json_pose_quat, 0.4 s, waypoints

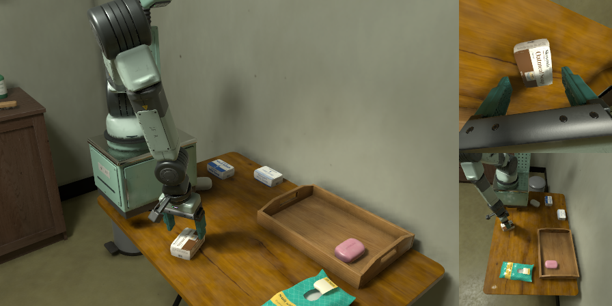R 258 -28 73, -11 21 -97, -88 -47 0, 82. Camera 1018 -517 731, -69 58 -43, 64 77 1
{"arm": {"position": [0.258, -0.028, 0.073], "rotation": [0.062, -0.851, 0.512, 0.104], "gripper": 0.082}}

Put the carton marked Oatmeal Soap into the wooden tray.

{"arm": {"position": [0.255, -0.023, 0.035], "rotation": [0.062, -0.848, 0.515, 0.104]}}
